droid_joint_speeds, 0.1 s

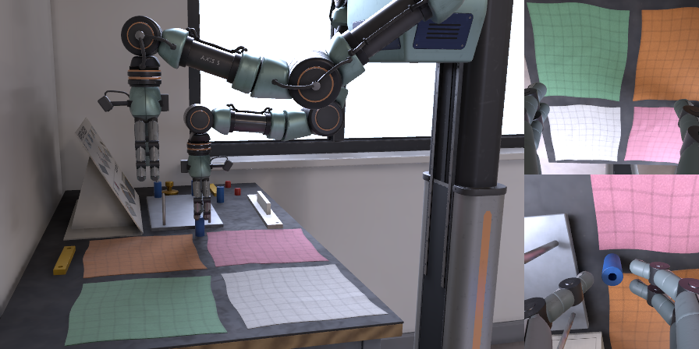R joints 12 -4 84 -3 -96 -89, 484 -213 64, -1 0 -100, 0 100 0, 37, tips 0 -27 145, 12 27 146, -12 26 146. L joints 44 -16 64 -12 -109 98, 613 100 242, 0 0 -100, 0 -100 0, 126, tips 0 75 145, 12 -74 147, -12 -74 147. Torso joints 856. Base. Camera 619 1136 426, -21 -96 -19, -98 21 1

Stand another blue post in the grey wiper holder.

[0.00, 0.02, -0.18, 0.02, 0.18, 0.01, 0.73, 0.000, -0.029, 0.010, 0.000, 0.019, 0.005, 0.000, 0.022, 0.013, 0.00, 0.00, 0.00, 0.00, 0.00, 0.00, 0.00, 0.000, 0.000, 0.000, 0.000, 0.000, 0.000, 0.000, 0.000, 0.000, 0.000, 0.000, 0.000, 0.00]
